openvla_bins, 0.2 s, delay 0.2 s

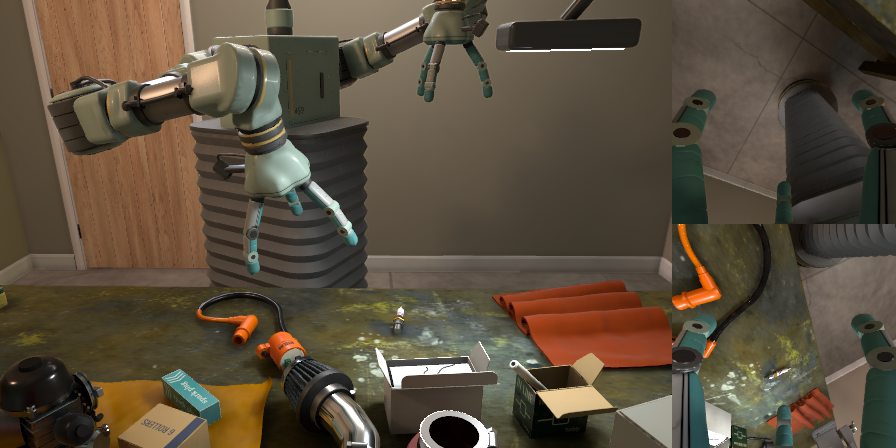R -54 17 736, 25 81 53, 77 -50 40, 142, tips 0 -82 147, 71 41 147, -71 41 147. L 220 -264 1004, 2 95 32, -55 28 -78, 142, tips 0 82 147, 71 -41 147, -71 -41 147. Camera 1240, -2 -95 -32

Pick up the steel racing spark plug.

150 130 128 122 118 131 255 128 128 128 128 128 128 128 128 128 128 128 128 128 128 128 255 128 128 128 128 128 128 128 128 128
